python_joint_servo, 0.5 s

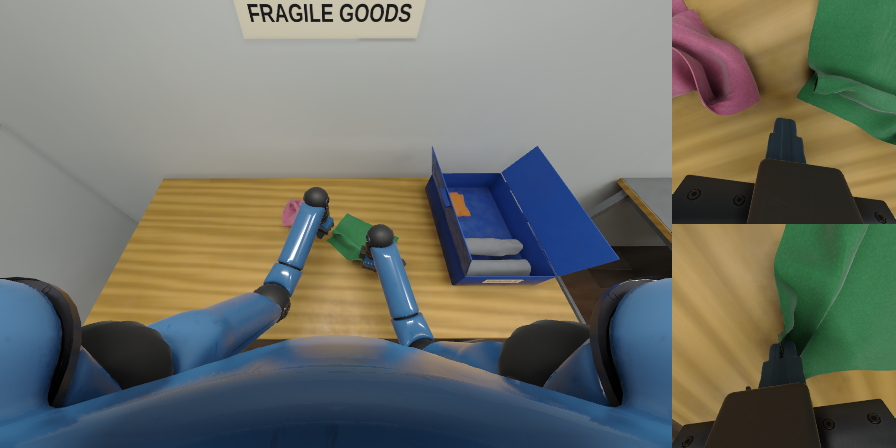R joints -15 -2 107 0 -105 -55, 409 -127 43, 0 0 -100, 94 -34 0, 2. L joints -19 19 84 0 -103 -12, 529 59 68, 1 0 -100, -53 -85 0, 0. Torso joints 718. Base. Head 0 58. Camera 99 0 830, 53 0 -85, 0 -100 0
right.servo_j([-0.266, -0.037, 1.875, -0.003, -1.834, -0.958])
right.gripper.move(0.002)
left.servo_j([-0.338, 0.340, 1.467, -0.003, -1.798, -0.216])
left.gripper.move(0.000)
torso.move(0.718)
base.move(0.000, 0.000, 0.000)
head.move(-0.001, 1.011)

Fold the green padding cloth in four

right.servo_j([-0.266, -0.037, 1.875, -0.003, -1.834, -0.959])
right.gripper.move(0.000)
left.servo_j([-0.405, 0.393, 1.274, -0.008, -1.666, -0.118])
